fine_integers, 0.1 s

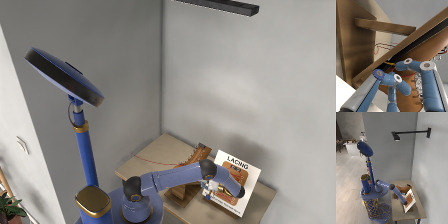R 458 -97 931, -10 97 -24, 35 26 90, 24, tips 0 27 98, 15 8 133, -15 8 132. Base. Camera -517 -618 2174, 65 50 -57, 62 -79 2
45834,-9658,93066,-3103,-22367,-17237,2425,0,2683,9817,1455,834,13256,-1456,833,13239,0,0,0

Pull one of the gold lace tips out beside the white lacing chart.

45817,-9590,93001,-3174,-22331,-17259,2475,0,2679,9774,1464,830,13252,-1520,845,13283,-3,-2,0
